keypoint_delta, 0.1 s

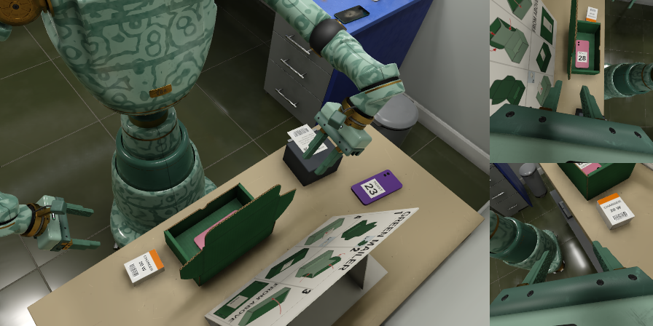R -292 900 444, 63 73 26, 36 1 -93, 78. L 206 702 522, -43 87 -25, -50 0 86, 36. Base. Camera 1761, 6 81 59, 100 -8 0

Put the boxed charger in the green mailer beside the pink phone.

R501500501499499499499499499 L500500500 B512459545
